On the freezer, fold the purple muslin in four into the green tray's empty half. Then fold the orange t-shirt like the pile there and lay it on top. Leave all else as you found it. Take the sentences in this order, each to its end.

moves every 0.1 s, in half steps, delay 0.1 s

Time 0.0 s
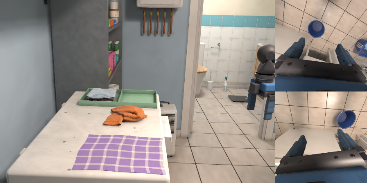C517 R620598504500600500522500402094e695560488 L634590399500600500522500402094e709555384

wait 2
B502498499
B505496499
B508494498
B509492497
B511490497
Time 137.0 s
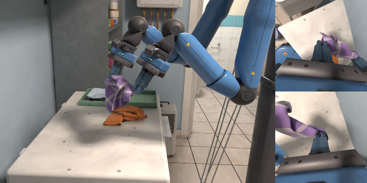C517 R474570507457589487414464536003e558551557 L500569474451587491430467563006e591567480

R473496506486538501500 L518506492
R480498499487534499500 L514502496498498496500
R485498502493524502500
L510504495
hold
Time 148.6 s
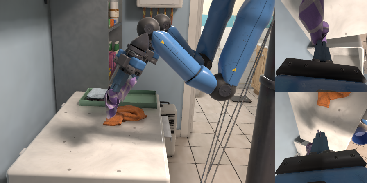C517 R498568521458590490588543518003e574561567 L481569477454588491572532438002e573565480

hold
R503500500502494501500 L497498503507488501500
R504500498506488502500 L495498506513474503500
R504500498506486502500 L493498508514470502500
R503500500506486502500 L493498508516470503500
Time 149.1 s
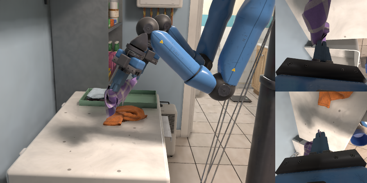C517 R498568520457590490586544526003e575561567 L480569478454588491580536452002e572564481

R503500500506486502500 L492498506516470503500
R503500497507486501500 L492500506516470503500
R503500497507486501500 L495500506514470502500
R503500500506486502500 L495498506514468502500
R503500500506488502500 L495498506515468505500
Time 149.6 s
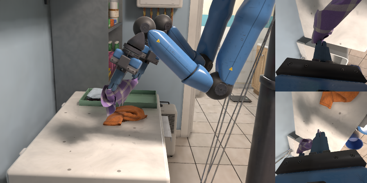C517 R499569520457590490581543540003e575562567 L478569480455589490589543483002e569564481

R503500500506488502500 L493498508515470505500
R504500498506486502500 L492498506516470503500
R504500498509486502500 L493498505516470503500
R504500498509486502500 L493500505514470502500
R504500498506486502500 L493500505514470502500
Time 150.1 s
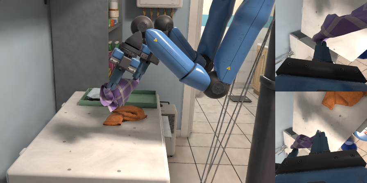C517 R499569520456589490574542552003e576562567 L476569482455589490588546515002e567563482

R503500500506486502500 L493498505515468505500
R504500501507486501500 L493498508515468505500
R504500501510482501500 L493498508515470505500
R503500503511478502500 L492498506515470505500
R502500501511476502500 L492498506515468505500
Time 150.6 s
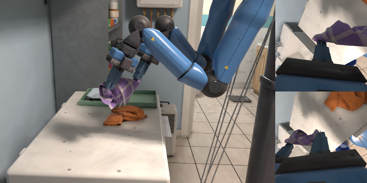C517 R500569519456589490564540566003e576562567 L475569484456589490577544546002e566562483

R502500501511476502500 L492498506515468505500
R503500503513476501500 L493498505515470505500
R505500504514476502500 L493498505515470505500
R505500504514476502500 L492498506515468505500
R506502502513476501500 L490498505515468505500
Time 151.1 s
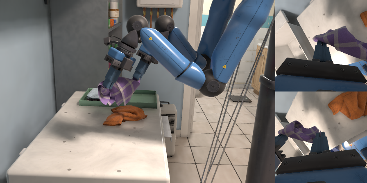C517 R500569519455589490546533582003e576562567 L474569486456589490559537572002e564562484

R505502504513474501500 L492498503515468505500
R505502504513474501500 L490498505513468506500
R505500504514476502500 L490498505513468506500
R506500505513478501500 L492498503513470506500
R506502502508486499500 L494498500509480505500
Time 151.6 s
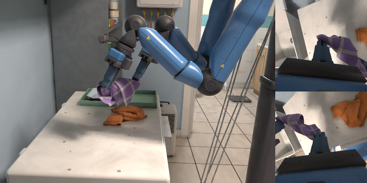C517 R500569519455589489526524594003e577562567 L472569488456589490535527590002e563561484

hold
L498500499500500500500
hold
hold
hold
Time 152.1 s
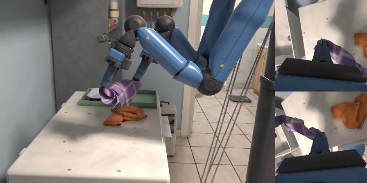C517 R500569519456589490524523594003e577562567 L471569488456589490532526591002e563561484

hold
R502498501
hold
hold
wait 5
R490486484493506499500 L499500480493512499500
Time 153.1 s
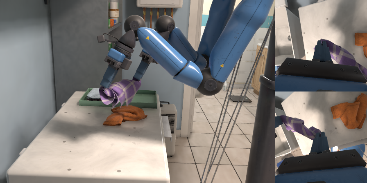C517 R500569520456589490524523594003e577562567 L471569488456589490532526591002e563561484

R482472469486514498500 L497502463487524497500
R479468460481518497500 L496504456487528497500
R479470460480518499500 L496504456486528498500
R479468460482518500500 L497502455484528497500
R479466463482518500500 L497502458484528497500
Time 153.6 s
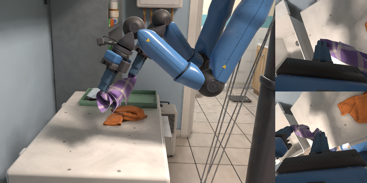C517 R495561510455587483539537585003e570558561 L470570477456589490554536576002e563561481

R479466463480518499500 L497502458484528497500
R479468463480518499500 L497502458485528495500
R479468463482518500500 L497502458487528497500
R479468463483516498500 L497504460487528497535
R485472471486514498500 L502510473490522496500
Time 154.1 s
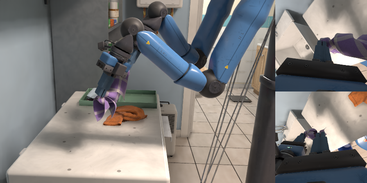C517 R488552500452584475552550569003e563553555 L469570465456589490573542554002e562561477

R490478481489514498500 L505516488493516496500
R493480486490514499500 L508518497494514495500
R494480489490512499500 L508516499495514493500
R493480486490512499500 L508518497495514493500
R492482485490512499500 L508518494494514495510
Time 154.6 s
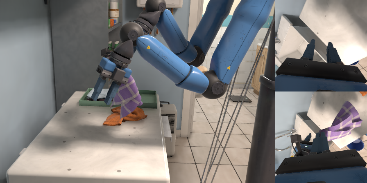C517 R486547495450582473561555557003e561550551 L471575463459591491582541540037e564562476

R495488490491514498500 L505512488491520495500
R500496497491516495500 L503506484490528496500
R500498500491516495500 L503502481490534499500
R502500501491516495500 L503502481490534499500
R502500501488516495500 L503502481490534496500
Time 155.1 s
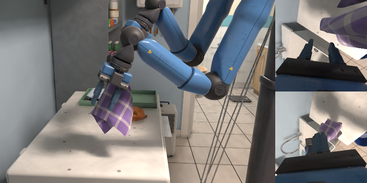C517 R485545494449582473569557544003e560549550 L472577459460591493590541516047e565562475

R500500500488516495500 L503502481490534496500
R500498500491516495500 L503502479489532498500
R500498500491516495500 L503502481489532498500
R500500500490516494500 L503502481491534498500
R502500501490516494500 L504502480491534498500
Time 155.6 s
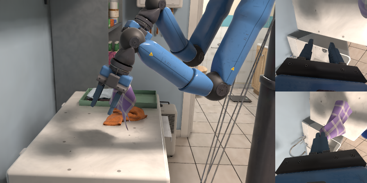C517 R485545494449582473578557527003e560549550 L473578454460592497591539483047e565562472

R502498501491516495500 L504502480490534496500
R500498500491516495500 L503502481489532498500
R500500500490516496500 L503502481489532498500
R500500500490514496500 L503504481490534496500
R500498500494510498500 L506502484490534499500
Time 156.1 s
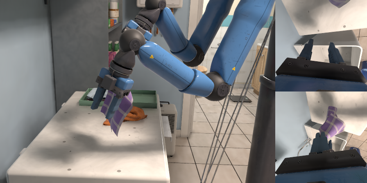C517 R485545494449582473583555508003e560549551 L473579448462593501579533448047e564561469

R500498500498504499500 L509502487490534502500
L510502488489534501500
L510502488487534502500
L511502491487534502500
L511502491489532501500
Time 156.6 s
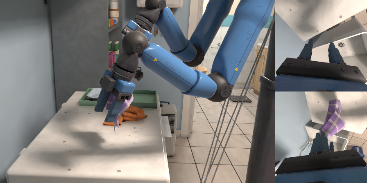C517 R485545494449582473584554506003e560549550 L476580445461592503557527422047e566561468

L510500488490532502500
L509500487490534502500
L510502488489534501500
L510502488487534502500
L510502488487534502500
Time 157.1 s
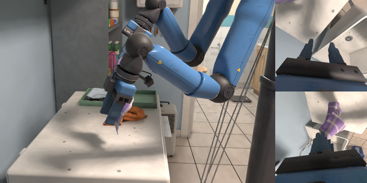C517 R485545494449582473584554506003e560549550 L479580442462592506532519407047e567562467

L511502491489534501500
L511502491489534501500
L510502488489534501500
L510502488490534502500
L510502488490534502500
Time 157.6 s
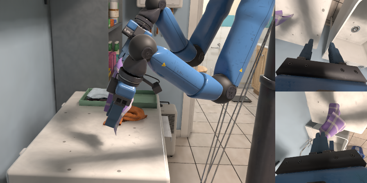C517 R485545494449582473584554506003e560549550 L481581438462592509496508400047e568562465

L510502488489534501500
L509500489489530501500
L507500495493518502500
L504500498
hold
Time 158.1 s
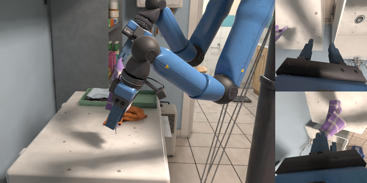C517 R485545494449582473584554506003e560549550 L483582436463592510475501403047e568562464

L500500500500500500500
hold
hold
hold
hold
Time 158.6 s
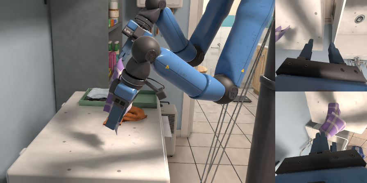C517 R485545494449582473584554506003e560549550 L483582436463592510475501403047e568562464

hold
L504500495494514500500
L509500492490530502500
L511502494490534502500
L511502496490534505500
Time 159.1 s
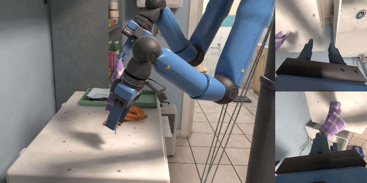C517 R485545494449582473584554506003e560549550 L485582435464593512459495409047e569562464

L511502499492534506500
L513502501492534506500
L513502501492536506500
L511502499492536506500
L511502499492534506500
